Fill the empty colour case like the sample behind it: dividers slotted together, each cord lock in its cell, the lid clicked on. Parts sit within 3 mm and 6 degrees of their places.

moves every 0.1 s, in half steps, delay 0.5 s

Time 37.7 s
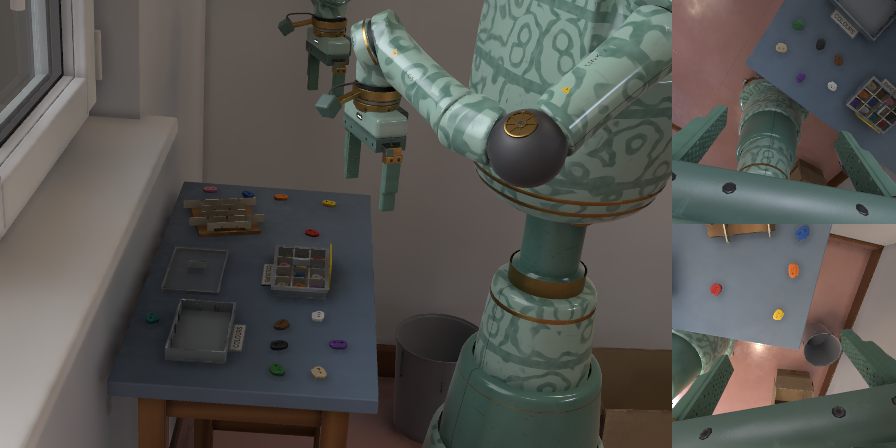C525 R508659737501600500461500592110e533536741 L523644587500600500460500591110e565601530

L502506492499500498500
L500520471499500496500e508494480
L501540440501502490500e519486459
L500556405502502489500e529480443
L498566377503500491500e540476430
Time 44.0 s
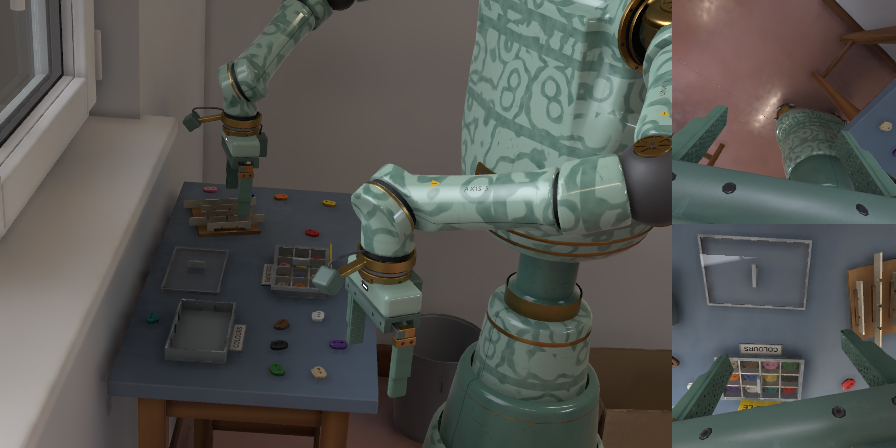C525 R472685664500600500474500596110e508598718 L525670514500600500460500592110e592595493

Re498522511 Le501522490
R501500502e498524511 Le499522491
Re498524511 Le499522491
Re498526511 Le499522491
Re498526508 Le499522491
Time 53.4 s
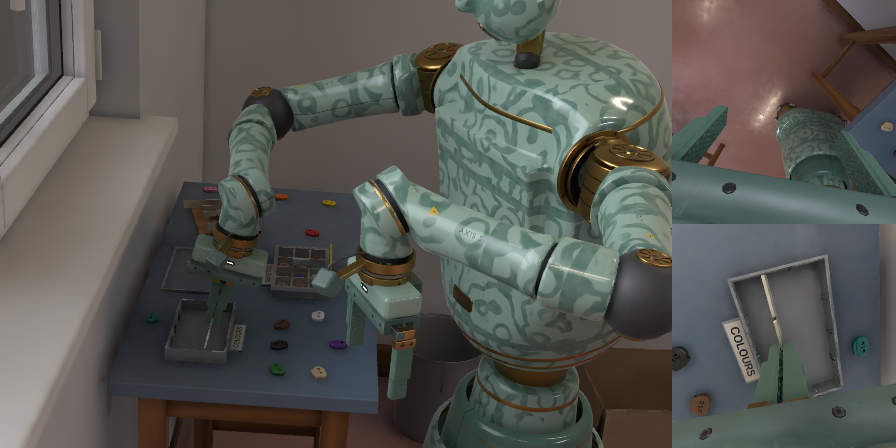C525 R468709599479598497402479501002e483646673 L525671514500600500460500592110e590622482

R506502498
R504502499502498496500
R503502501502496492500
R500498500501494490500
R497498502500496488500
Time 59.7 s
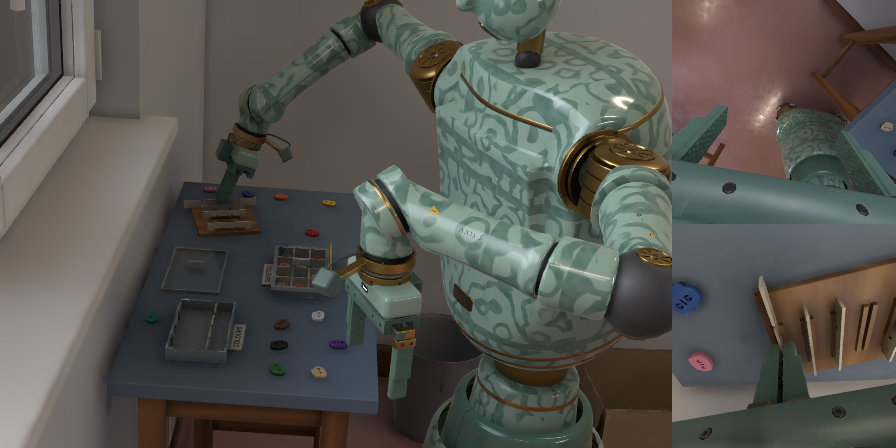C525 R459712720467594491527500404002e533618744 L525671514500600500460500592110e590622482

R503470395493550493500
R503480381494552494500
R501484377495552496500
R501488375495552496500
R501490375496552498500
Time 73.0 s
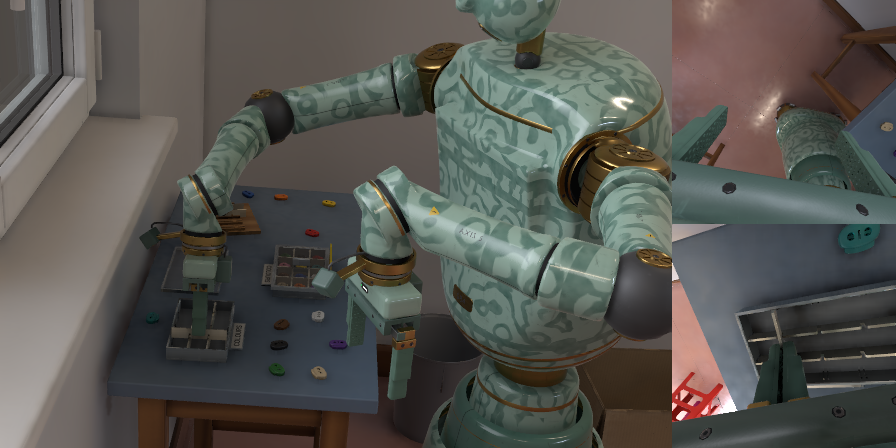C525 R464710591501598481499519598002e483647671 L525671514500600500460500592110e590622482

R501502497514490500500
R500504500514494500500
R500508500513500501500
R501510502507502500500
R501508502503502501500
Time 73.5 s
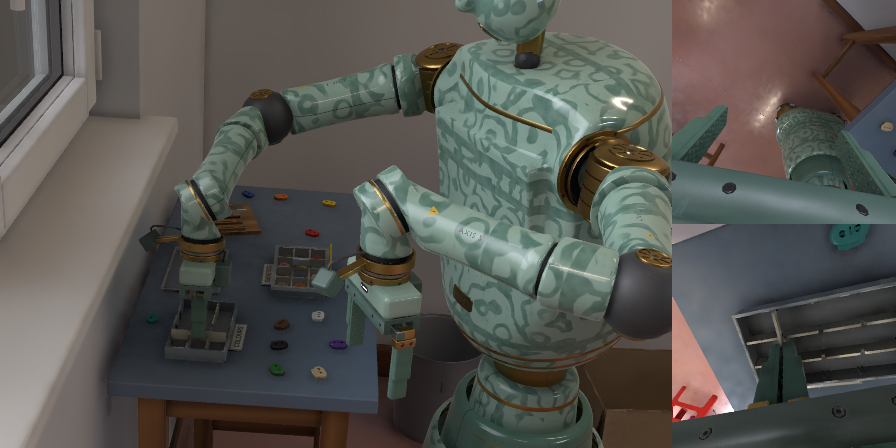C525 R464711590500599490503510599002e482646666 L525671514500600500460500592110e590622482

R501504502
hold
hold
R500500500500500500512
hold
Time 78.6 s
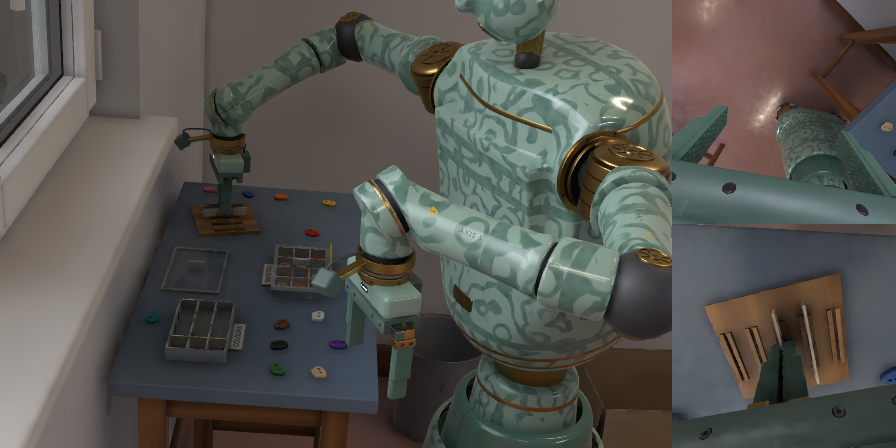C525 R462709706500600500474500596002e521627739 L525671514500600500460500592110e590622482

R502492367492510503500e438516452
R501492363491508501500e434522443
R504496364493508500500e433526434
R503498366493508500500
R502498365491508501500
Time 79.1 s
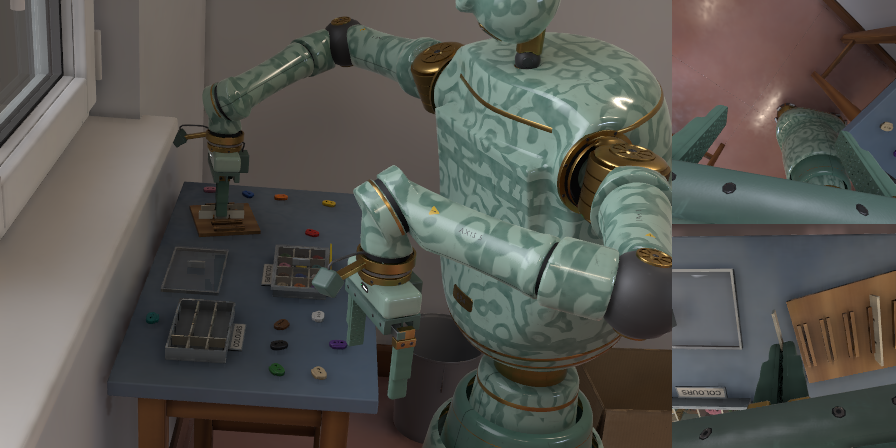C525 R462703684498600495479504598002e515629736 L525671514500600500460500592110e590622482

R502498365491508501500
R502500365491508501500
R502504367491510501500
R503506369491510501500
R501508382491508501500
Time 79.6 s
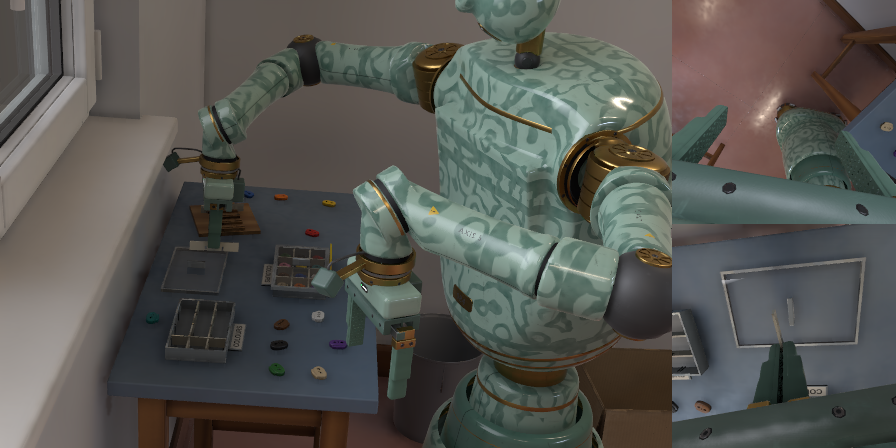C525 R463702644497599489488511599002e495636715 L525671514500600500460500592110e590622482

R501512406491508501500
R501516440
R500516471496504501500
R499512491
hold
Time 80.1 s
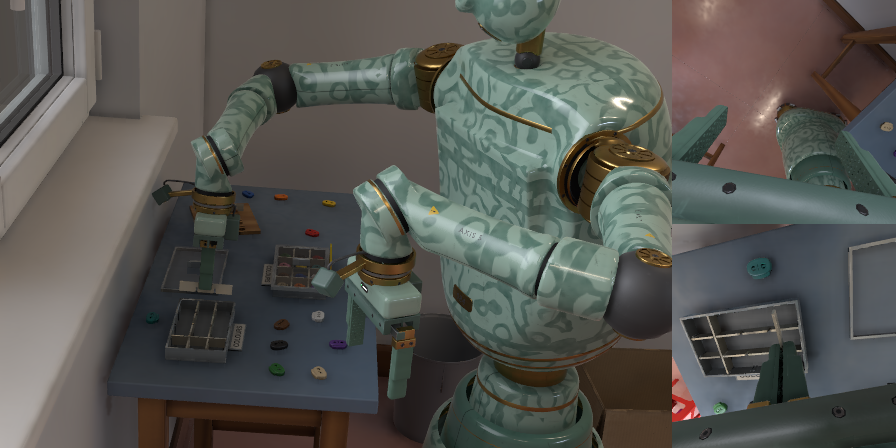C525 R464703611496598483495517598002e485640693 L525671514500600500460500592110e590622482

hold
hold
hold
hold
R499498503
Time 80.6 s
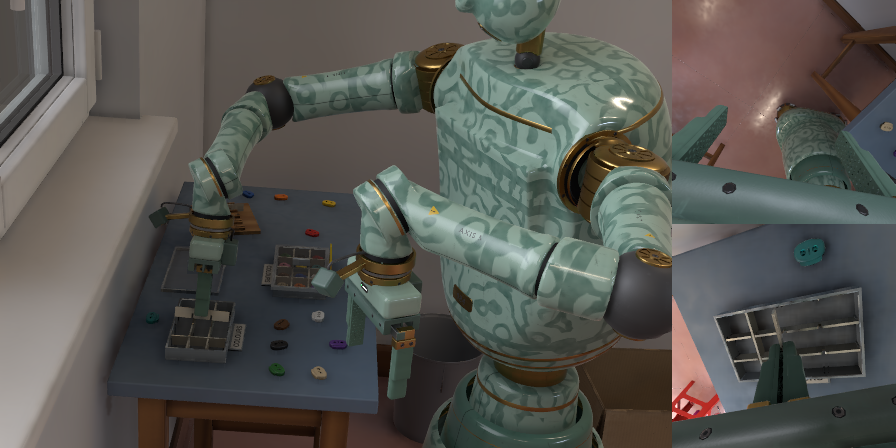C525 R464707600495598480499520598002e483644681 L525671514500600500460500592110e590622482

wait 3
R502500499
R502506499
R501510502
R501510502
R504506499
R507502500500498500500
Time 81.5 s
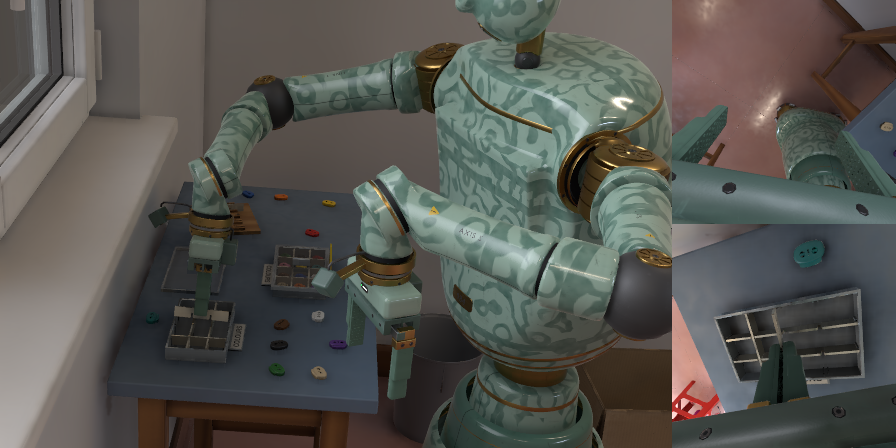C525 R464707600495598479499521598002e483644682 L525671514500600500460500592110e590622482

R504504499501498494500
R501508502501498490500
R500510500499498491500
R499508503501498497500
R501502504500496500500
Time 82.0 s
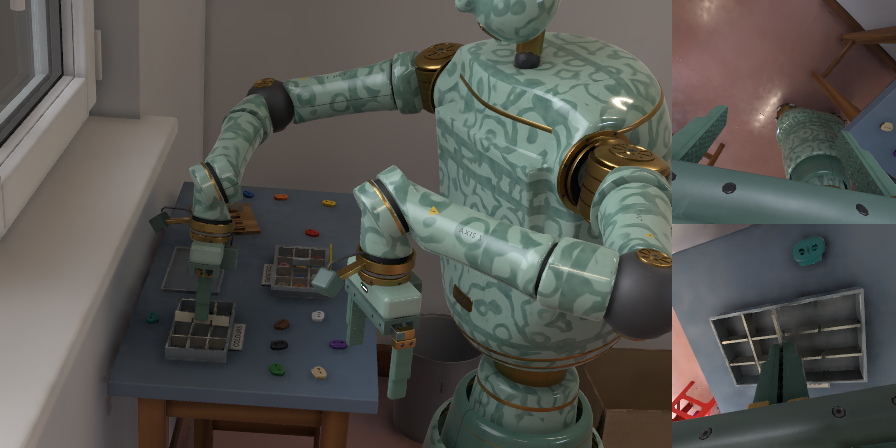C525 R464709600495598479499521598002e483645682 L525671514500600500460500592110e590622482

R499502506501496502500
R499502506503500501500
R501502504504504499500
R499502503506508498500
R500500500509510499500
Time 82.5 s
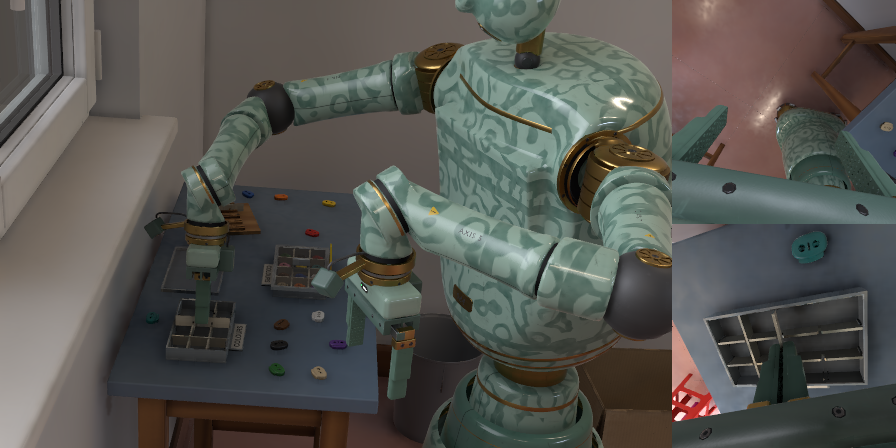C525 R464710600500598479498521598002e483646681 L525671514500600500460500592110e590622482

R501498497512506500500
R501500494514500500500
R501500494514494500500
R501500494513492501500
R502504499513496501500
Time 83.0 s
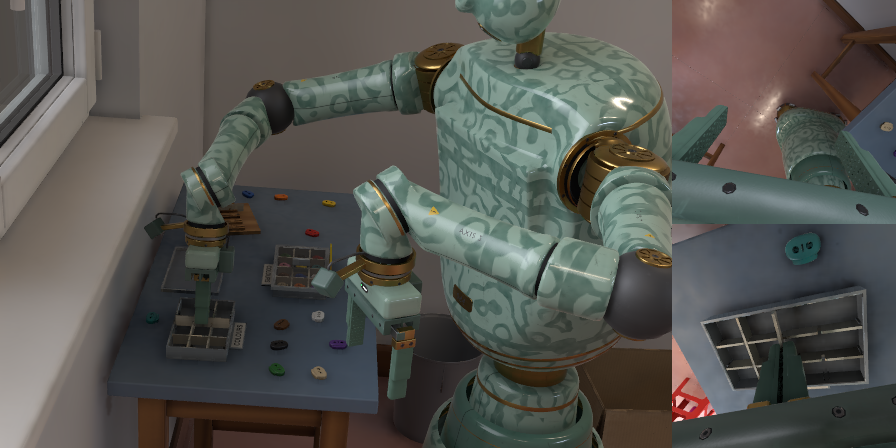C525 R464711601500599483501517599002e483646680 L525671514500600500460500592110e590622482

R501508502512500500500
R501510502507502500500
R501510502
hold
hold
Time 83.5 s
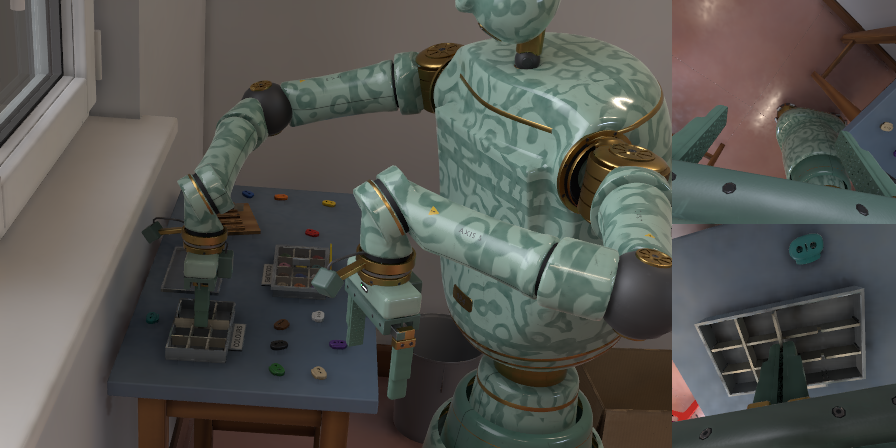C525 R464711600500600495499505600002e482644672 L525671514500600500460500592110e590622482

R500498500500500500512
hold
hold
R500492500
R500480500
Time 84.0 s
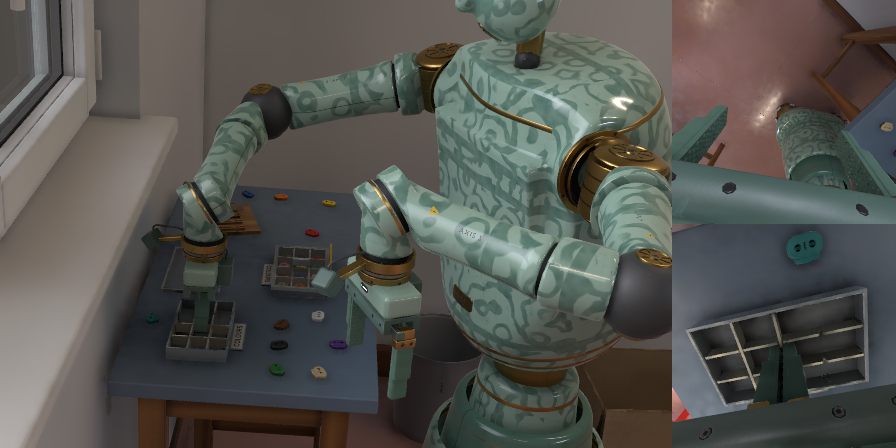C525 R464713600500600500500500600002e482644669 L525671514500600500460500592110e590622482

R508470519500498500500
R517468548500496500503
R522470581500494500500
R523476607502492499500
R522484624502490499500
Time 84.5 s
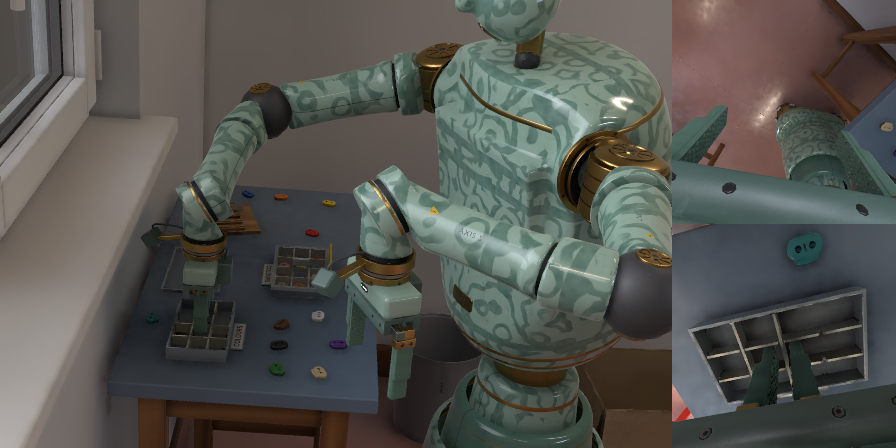C525 R464712600500600500500500600014e482644669 L525671514500600500460500592110e590622482

R520488628502492499500
R516490630502492499500
R511494634502492499500
R505496631501492497500
R502498630499492498500
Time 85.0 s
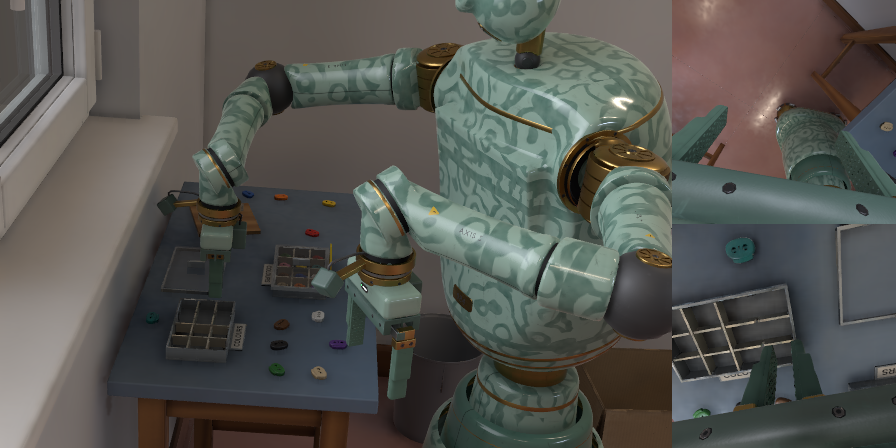C525 R469704622499600500493500600017e484638692 L525671514500600501460499592110e590622482

R497498631500492500500
R491500633503492501500
R486500629502494499500
R483502631502494499500
R479504629501492502500
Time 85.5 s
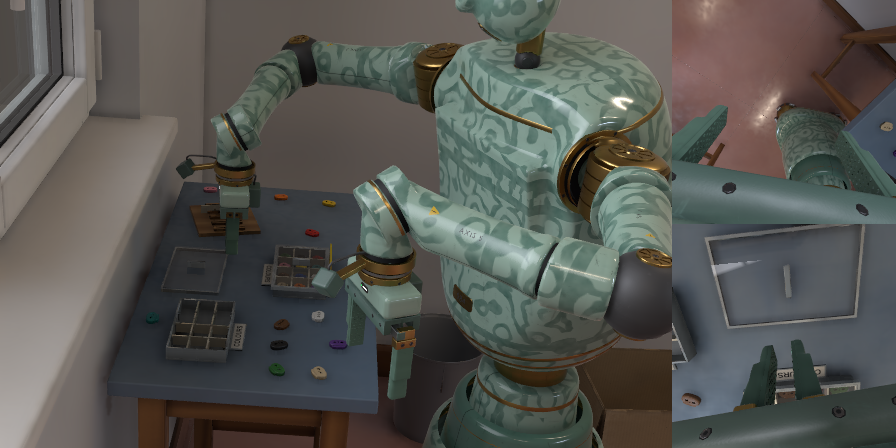C525 R471703657500600499486501599017e500633722 L525671514500600501460499592110e590622482

R475506626501492502500
R473508611502492499500
R473510594502492499500
R478514565501494502500
R489518534501496502500
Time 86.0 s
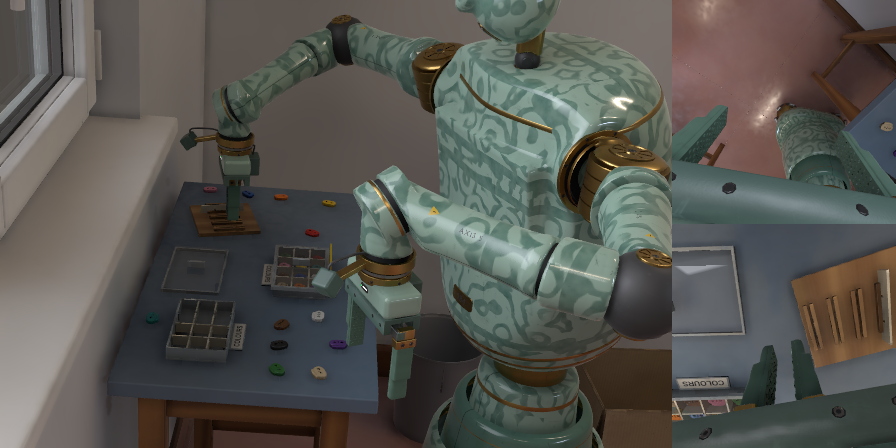C525 R467703688500600500480500598017e516628736 L525671514500600500460500592110e590622482

R496514512
hold
hold
hold
hold
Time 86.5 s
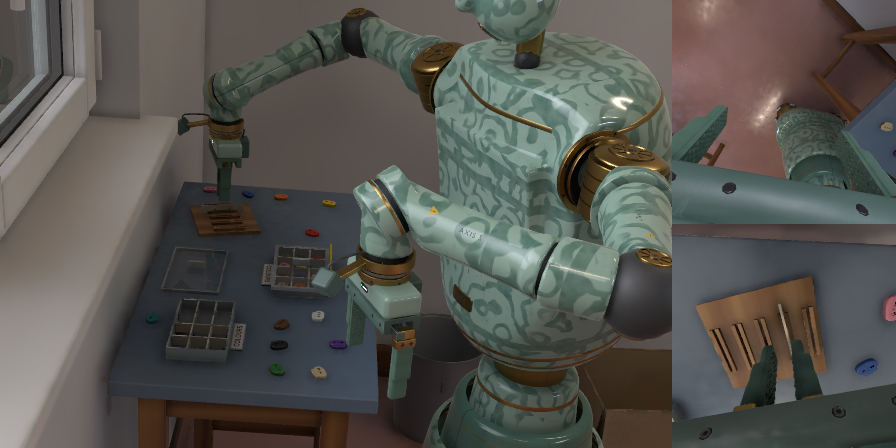C525 R461706713500600500474500597017e523625740 L525671514500600500460500592110e590622482

hold
R501500497
hold
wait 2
R500508500
R501516502
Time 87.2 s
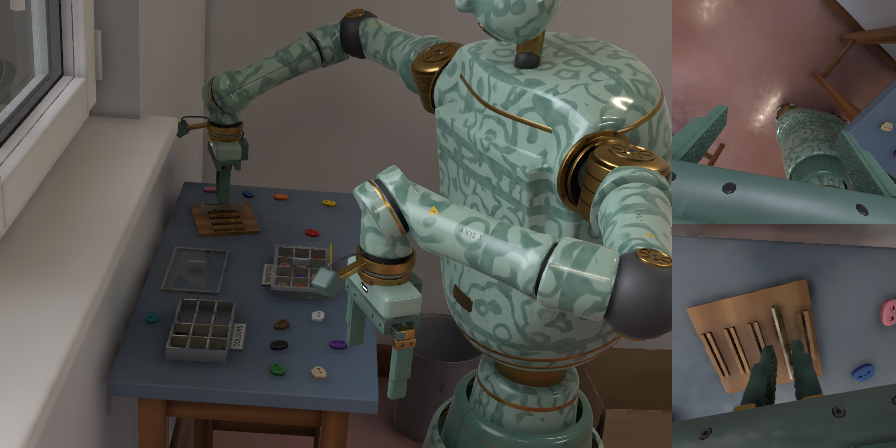C525 R461708713500600500473500596017e523626740 L525671514500600500460500592110e590622482

R501520502
R501516502
R500510500
R500504500500500500484
hold
hold
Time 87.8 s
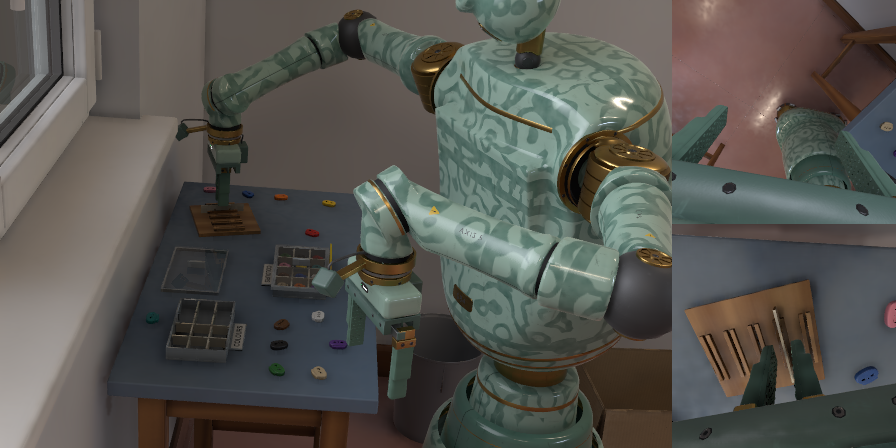C525 R460709713500600500473500596017e522626740 L525671514500600500460500592110e590622482

hold
R502496499
R502486499
R499474496
R501466473498502501500
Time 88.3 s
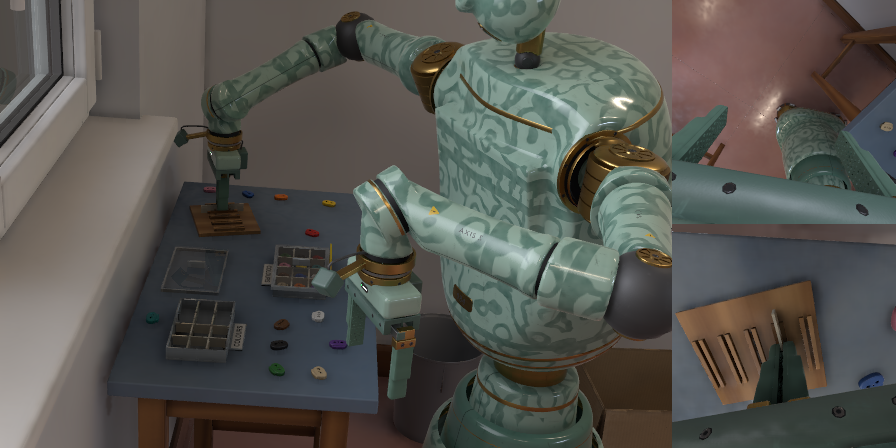C525 R460712713500600500473500596002e521627739 L525671514500600500460500592110e590622482

R504464440494506502500
R503470407494508502500
R503480381493510500500
R504486371491510501500
R504490368491508501500e444514462
R507494369491508501500
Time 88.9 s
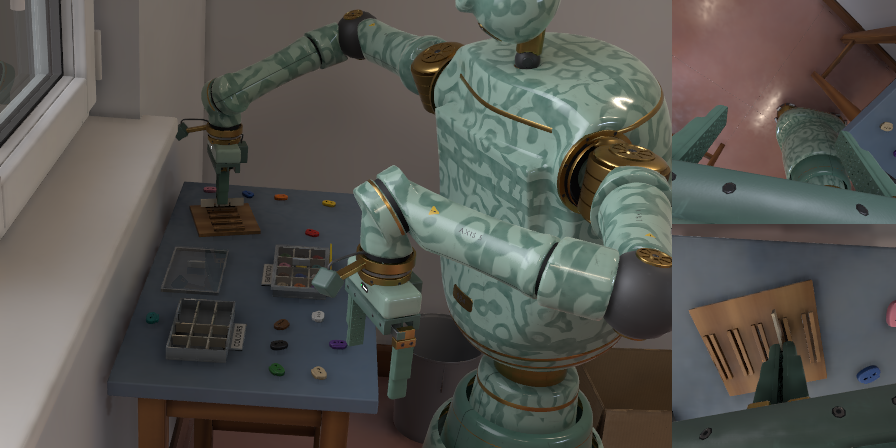C525 R461707711500600499474500597002e522626740 L525671514500600500460500592110e590622482

R503494366492508503500
R504498368493508500500
R505498365493508500500
R506500367491508501500
R506500367491508501500
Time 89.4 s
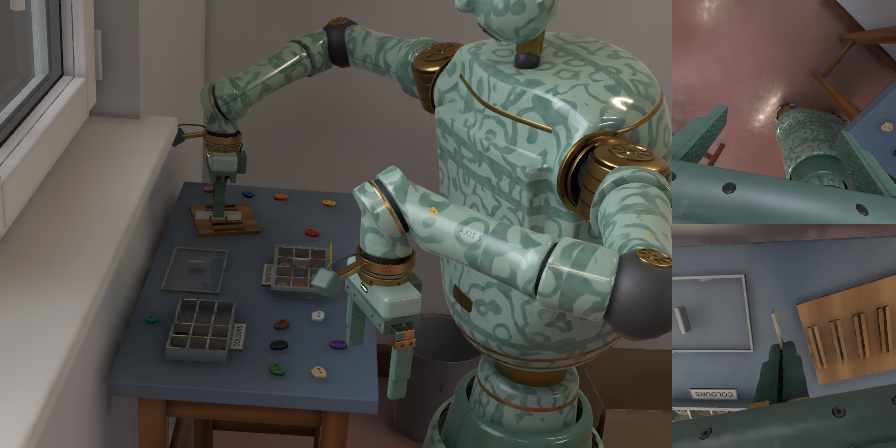C525 R462702680498600493482507598002e512629734 L525671514500600500460500592110e590622482

R504504368491510501500
R505506372491510501500
R505510387491508501500e467512417
R505512409491506501500
R502516444494506502500
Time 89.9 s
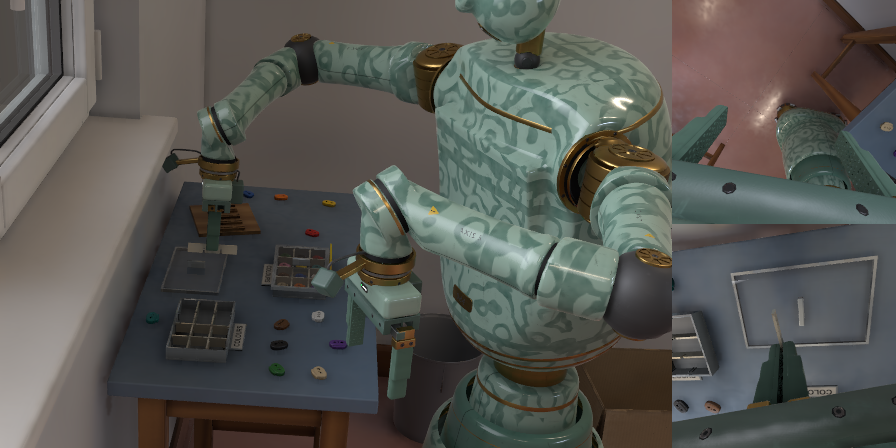C525 R463702645497599487489512599002e495635716 L525671514500600500460500592110e590622482

R501518473
hold
R502502499
hold
hold
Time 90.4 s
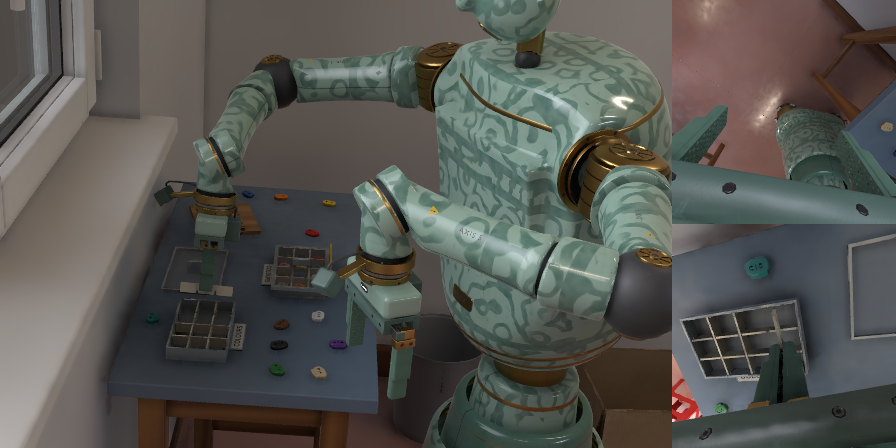C525 R464704611495598480497520598002e484640691 L525671514500600500460500592110e590622482

hold
hold
R499498503
hold
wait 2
R500502500
